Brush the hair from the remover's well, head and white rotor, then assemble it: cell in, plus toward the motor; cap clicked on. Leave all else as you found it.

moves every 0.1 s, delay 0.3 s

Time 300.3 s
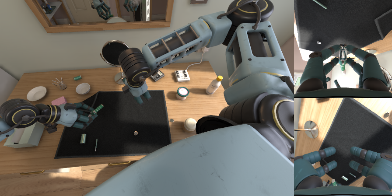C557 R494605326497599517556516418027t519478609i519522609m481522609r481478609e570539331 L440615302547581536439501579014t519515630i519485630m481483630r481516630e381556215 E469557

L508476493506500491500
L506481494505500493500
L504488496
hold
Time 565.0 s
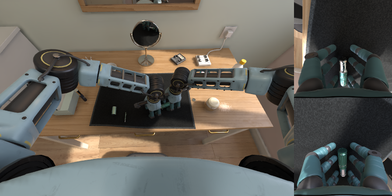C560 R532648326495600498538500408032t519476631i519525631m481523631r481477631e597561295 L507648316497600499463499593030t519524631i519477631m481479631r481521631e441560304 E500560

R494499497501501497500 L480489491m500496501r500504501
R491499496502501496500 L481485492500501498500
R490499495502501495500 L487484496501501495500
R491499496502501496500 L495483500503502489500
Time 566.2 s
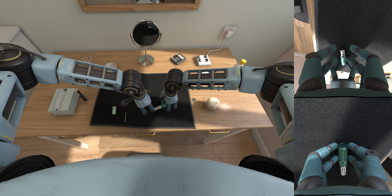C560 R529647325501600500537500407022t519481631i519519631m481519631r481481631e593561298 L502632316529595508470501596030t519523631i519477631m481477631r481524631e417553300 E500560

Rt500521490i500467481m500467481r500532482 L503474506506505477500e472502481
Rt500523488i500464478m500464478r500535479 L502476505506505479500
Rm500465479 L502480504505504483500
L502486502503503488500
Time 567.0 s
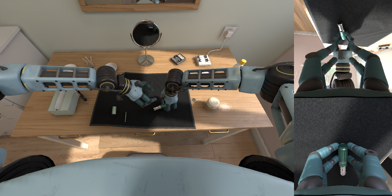C560 R529647325501600500537500407016t519484630i519516631m481516631r481483630e593561298 L505617320568572513481500598030t519523631i519477631m481477631r481524631e399554289 E500560

L500500499500500500500
hold
hold
hold
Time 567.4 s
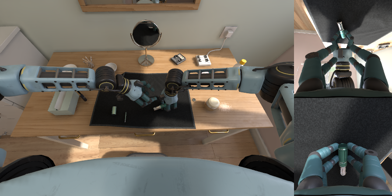C560 R529647325501600500537500407016t518484630i519516631m481516631r481483630e593561298 L505616320570570513481500598030t519523631i519477631m481477631r481524631e398554288 E500560

hold
hold
L501499498
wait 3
R501498499
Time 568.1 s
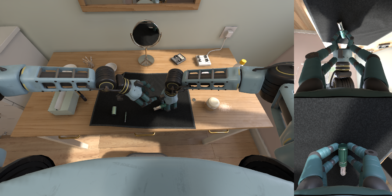C560 R529647325501600500537500407016t518484630i519516631m481516631r481483630e593561298 L505616320570571513481500598030t519523631i519477631m481477631r481524631e398554288 E500560

R501496499
R501492499
R500488499499500502500
R501486499497502509500
R502486499495504517500
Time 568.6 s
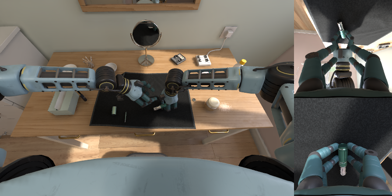C560 R529647325501600500537500407016t518484630i519516631m481516631r481483630e593561297 L505616320570571513481500598030t519523631i519477631m481477631r481524631e398554288 E500560

R503486499493506523500
R503486499493506525500
R503486500493506526500
R502486500493506526500
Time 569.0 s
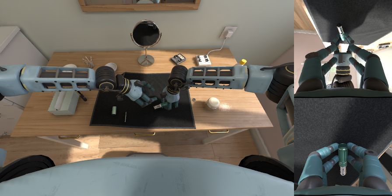C560 R529643325493600498535500406016t518484630i519516631m481516631r481483630e598560295 L505616320570570513481500598030t519523631i519477631m481477631r481524631e398554288 E500560

R502487500493507527500
R502487500493507527500
R502487500493507527500
R502488500493506525500
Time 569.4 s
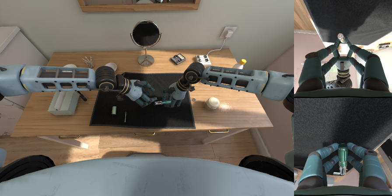C560 R529638325464593490528501404016t518484630i519516631m481516631r481483630e607562287 L505616320570571513481500598030t519523631i519477631m481477631r481524631e398554288 E500560

R502491500495505518500
hold
hold
hold
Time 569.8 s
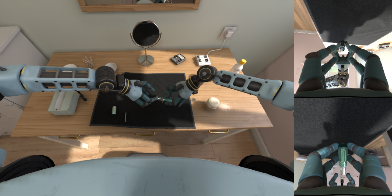C560 R529634325437577487521500402016t518484630i519516631m481516631r481483630e613565280 L505616320570571513481500598030t519523631i519477631m481477631r481524631e398554288 E500560

hold
L504504500500501500500
L508508501499501499500
L511511502
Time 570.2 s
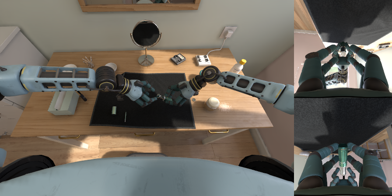C560 R529632325431571487518499402016t518484630i519516631m481516631r481483630e614566278 L505616320570571513481500598030t519523631i519477631m481477631r481524631e398554288 E500560

L512512502
L511511501
L510509501
Rt501521491i499464478m499465479r499535479 L507506499
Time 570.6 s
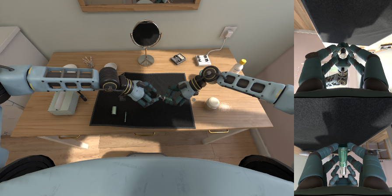C560 R529633325431571487518499402016t518484630i519516631m481516631r481483630e614566278 L508619321570570512482501598030t519523631i519477631m481477631r481524631e400556290 E500560

L505504500
hold
hold
hold
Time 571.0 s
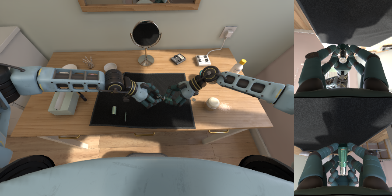C560 R529633325431571487518499402016t519483630i519516631m481516631r481483630e614566278 L511622322570570512482501598030t519523631i519477631m481477631r481524631e403558292 E500560

hold
L499500498
Lt500495500i500505500m500506500r500494500
hold
L499499499t500495500i500505500m500506500r500494500
Lt500499500i500501500m500502500r500498500
Lt500496499i500507498m500508498r500492498
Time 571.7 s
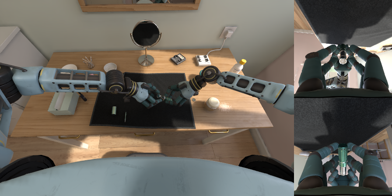C560 R529633325431571487518499402016t519483630i519516631m481516631r481483630e614566278 L511623322570570512482501598025t519521631i519479631m481480631r481521631e404559292 E500560

Lt500491497i500515495m500516494r500484494
Lt500486494i500522490m500523489r500476489
Li500517492r500478489
Lt500502503i500496504m500499500r500501500
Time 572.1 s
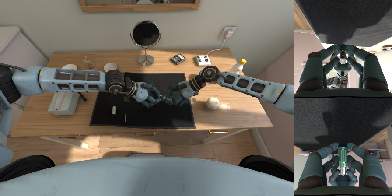C560 R529633325431571487518499402016t519483630i519516631m481516631r481483630e614566278 L511623322570570512482501598019t519518631i519483631m481483631r481518631e404558292 E500560

Lm500499500r500501500
Lt500502503i500496504
Lt500498501i500500502
Lt500496500i500503501
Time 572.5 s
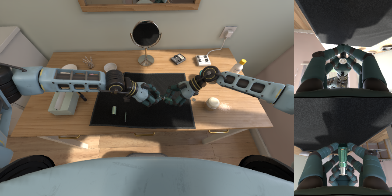C560 R529633325431571486518499402016t519483630i519516631m481516631r481483630e614566278 L511623322570570512482501598000t519509628i519496627m481484631r481516631e404558292 E500560

Lt500495500i500504500m500501500
Lt500495500
Lt500499499i500503499m500504499r500497499
Lt500499498i500505497m500506498r500494498
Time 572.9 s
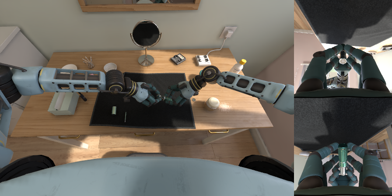C560 R529633325431571486518499402016t519483630i519516631m481516631r481483630e614566278 L511623322570570512482501598000t519508631i519493631m481482631r481518631e404558292 E500560

hold
Lt500497499i500505498m500506498r500494498
hold
hold
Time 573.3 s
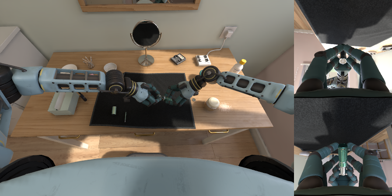C560 R529633325431571486518499402016t519483630i519516631m481516631r481483630e614566278 L511623322570570512482501598000t519508630i519495630m481483631r481517631e404558292 E500560

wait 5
Rt499520492i500464477
hold
hold
hold
Lt500498499
hold
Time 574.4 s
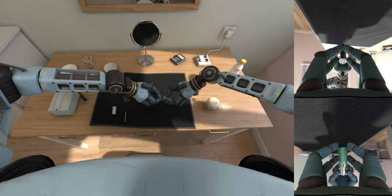C560 R529633325431571487518499402017t519483630i519516631m481516631r481483630e614566278 L511623322570570512482501598000t519507631i519494631m481483631r481517631e404558292 E500560

Li500504498
hold
hold
hold
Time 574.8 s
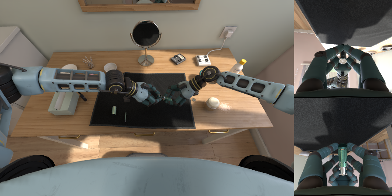C560 R529633325431571487518499402017t519483630i519516631m481516631r481483630e614566278 L511623322570570512482501598000t519507631i519495631m481483631r481516631e404558292 E500560

hold
hold
hold
hold
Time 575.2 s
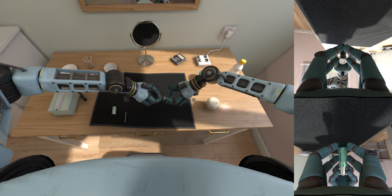C560 R529633325431571486518499402017t519483630i519516631m481516631r481483630e614566278 L511623322570570512482501598000t519507630i519495630m481483631r481516631e404558292 E500560

hold
hold
Lt500498499
hold
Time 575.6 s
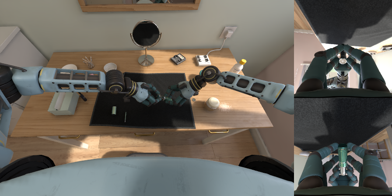C560 R529633325431571486518499402017t519483630i519516631m481516631r481483630e614566278 L511623322570570512482501598000t519507630i519495630m481483631r481516631e404558292 E500560

hold
hold
hold
hold
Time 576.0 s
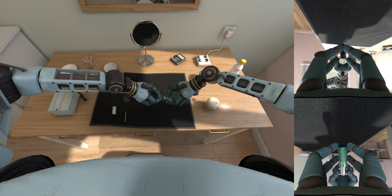C560 R529633325431571486518499402017t519483630i519516631m481516631r481483630e614566278 L511623322570570512482501598000t519508630i519495630m481483631r481516631e404558292 E500560

hold
Li500503498
hold
Lr500494499
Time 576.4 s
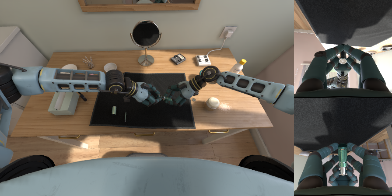C560 R529633325431571486518499402017t519483630i519516631m481516631r481483630e614566278 L511623322570570512482501598000t519508630i519495630m481483631r481516631e404558292 E500560

Li500503499
hold
hold
hold
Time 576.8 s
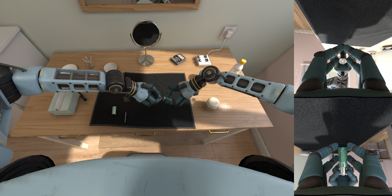C560 R529633325431571486518499402017t519483630i519516631m481516631r481483630e614566278 L511623322570570512482501598000t519507630i519494630m481483631r481516631e404558292 E500560

hold
hold
hold
hold
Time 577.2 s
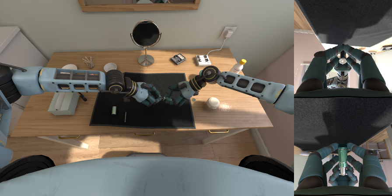C560 R529633325431571486518499402017t519483630i519516631m481516631r481483630e614566278 L511623322570570512482501598000t519507630i519494630m481483631r481516631e404558292 E500560

hold
hold
hold
hold
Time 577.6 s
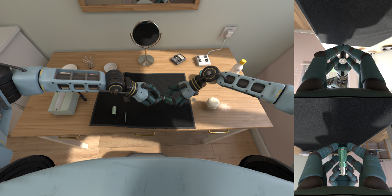C560 R529633325431571486518499402017t519483630i519516631m481516631r481483630e614566278 L511623322570570512482501598000t519507630i519494630m481483631r481516631e404558292 E500560

hold
hold
hold
Li500504498
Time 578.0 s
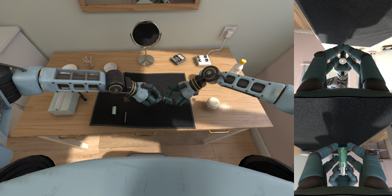C560 R529633325431571486518499402017t519483630i519516631m481516631r481483630e614566278 L511623322570570512482501598000t519507630i519494630m481483631r481516631e404558292 E500560

hold
L499499499
Li500504499
hold
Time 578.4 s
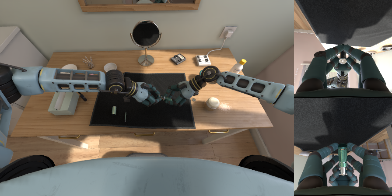C560 R529633325431571486518499402017t519483630i519516631m481516631r481483630e614566278 L511623322570570512482501598000t519507630i519494630m481483631r481516631e404558292 E500560

Rt500521491i499465478m499466479r499535478
hold
hold
hold
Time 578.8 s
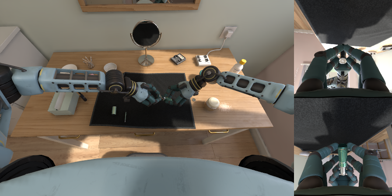C560 R529632325431571486518499402016t519483630i519516631m481516631r481483630e614566278 L511623322570570512482501598000t519507630i519494631m481483631r481516631e404558292 E500560

hold
hold
hold
hold
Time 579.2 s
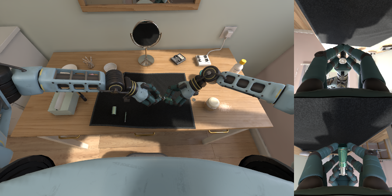C560 R529633325431571486518499402016t519483630i519516631m481516631r481483630e614566278 L511623322570570512482501598000t519507630i519494631m481483631r481516631e404558292 E500560

hold
Li500503498
hold
hold
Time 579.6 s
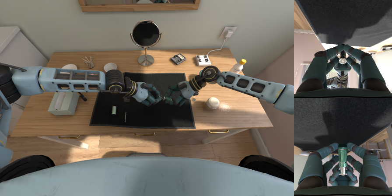C560 R529633325431571486518499402016t519483630i519516631m481516631r481483630e614566278 L511623322570570512482501598000t519507630i519494631m481483631r481516631e404558292 E500560

hold
hold
hold
hold
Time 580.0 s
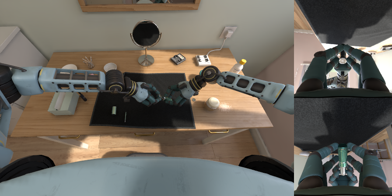C560 R529633325431571486518499402016t519483630i519516631m481516631r481483630e614566278 L511623322570570512482501598000t519507630i519494630m481483631r481516631e404558292 E500560

hold
hold
hold
hold
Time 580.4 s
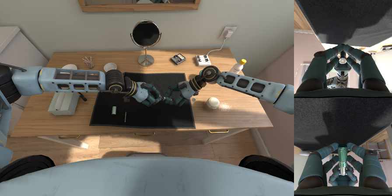C560 R529633325431571486518499402016t519483630i519516631m481516631r481483630e614566278 L511623322570570512482501598000t519507630i519494630m481483631r481516631e404558292 E500560

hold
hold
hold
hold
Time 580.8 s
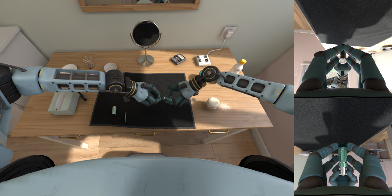C560 R529633325431571486518499402016t519483630i519516631m481516631r481483630e614566278 L511623322570570512482501598000t519507630i519494630m481483631r481516631e404558292 E500560

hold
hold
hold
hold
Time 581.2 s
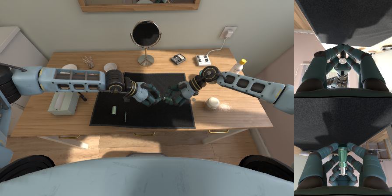C560 R529633325431571486518499402016t519483630i519516631m481516631r481483630e614566278 L511623322570570512482501598000t519507630i519494630m481483631r481516631e404558292 E500560

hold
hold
Ri499465478m499466479r499536477
hold
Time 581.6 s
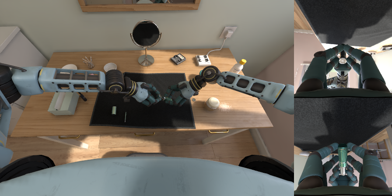C560 R529633325431571486518499402016t519483630i519516631m481516631r481483630e614566278 L511623322570570512482501598000t519507630i519494630m481483631r481516631e404558292 E500560

hold
hold
hold
hold
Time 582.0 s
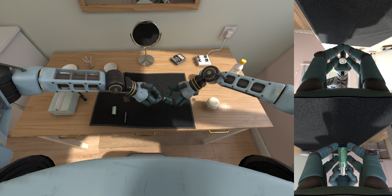C560 R529633325431571486518499402016t519483630i519516631m481516631r481483630e614566278 L511623322570570512482501598000t519507630i519494630m481483631r481516631e404558292 E500560

hold
hold
hold
hold
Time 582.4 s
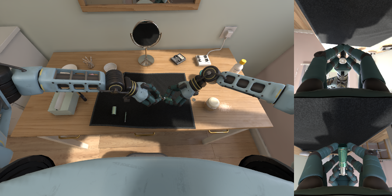C560 R529633325431571486518499402016t519483630i519516631m481516631r481483630e614566278 L511623322570570512482501598000t519507630i519494630m481483631r481516631e404558292 E500560

hold
hold
hold
hold
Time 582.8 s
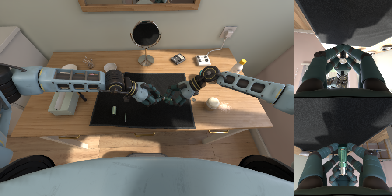C560 R529633325431571486518499402016t519483630i519516631m481516631r481483630e614566278 L511623322570570512482501598000t519507630i519494630m481483631r481516631e404558292 E500560

hold
hold
hold
Lt500500499i500502499r500496498
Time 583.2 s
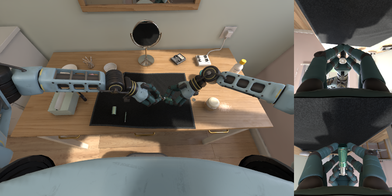C560 R529633325431571486518499402016t519483630i519516631m481516631r481483630e614566278 L511623322570570512482501598000t519507630i519494630m481483631r481516631e404558292 E500560

Lt500506500i500494500m500502499r500499499
Lt500512501i500486501m500497500r500503500
Lt500513501i500485501m500496500r500504500
Ri499465478m499466479r499536477 Lm500496500r500505500
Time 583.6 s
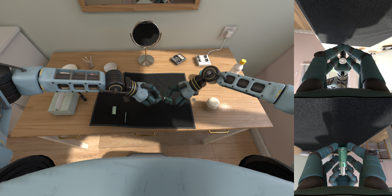C560 R529633325431571486518499402016t519483630i519516631m481516631r481483630e614566278 L511623322570570512482501598000t519508630i519494630m481483631r481516631e404558292 E500560

Ri499465478m499466479r499536477 Lm500498500r500503500
Ri499465478m499466479r499536477 Lt500501500r500501500
Ri499465478m499466479r499536477 Lt500499500
Ri499465478m499466479r499536477 Lt500499500
